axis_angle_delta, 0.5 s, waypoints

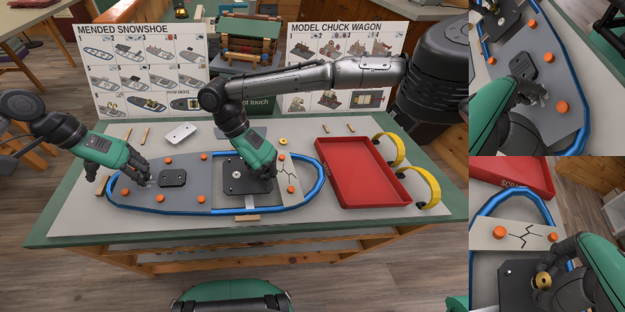R 410 -85 881, 0 0 -100, -58 -82 0, 21, tips 15 28 124, 25 63 126, 6 65 126, -10 43 56, -22 41 51. L 398 265 883, 0 23 -97, 0 97 23, 96, tips 15 12 123, 21 -106 124, 4 -106 125, -13 -107 122, -28 -104 102. Base. Head -3 43. Camera 140 -6 1277, 63 -4 -78, -6 -100 1

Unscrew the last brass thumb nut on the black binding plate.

right position: 0.1 0.1 -0.1; rotation: 0.00 0.00 -1.00 59.0; gripper: 3.3; thumb: 0.0 -0.5 0.0; index: -0.1 0.9 -0.1; middle: 0.0 0.5 -0.1; ring: 0.0 -0.2 0.5; little: 0.0 -0.2 0.5
left position: -0.1 0.3 -0.8; rotation: 0.94 0.34 0.01 2.2; thumb: 0.0 0.0 0.0; index: 0.0 0.0 0.0; middle: -0.1 -0.3 0.1
base: 0.0 0.0 0.0
